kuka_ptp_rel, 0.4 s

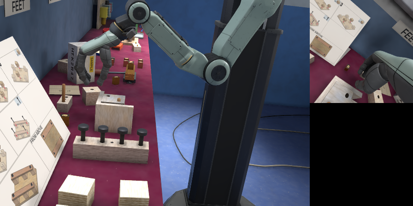R joints 75 21 107 -9 -92 12, 221 -583 147, 0 0 -100, 0 -100 0, 22, tips 19 36 149, 28 76 150, 5 77 150, -16 77 145. Torso joints 646. Base. Camera 1261 -464 478, -93 8 -35, 4 99 11

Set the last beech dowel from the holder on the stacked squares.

PTP_REL {A1 6.91, A2 7.78, A3 -13.78, A4 4.11, A5 6.63, A6 -4.89}
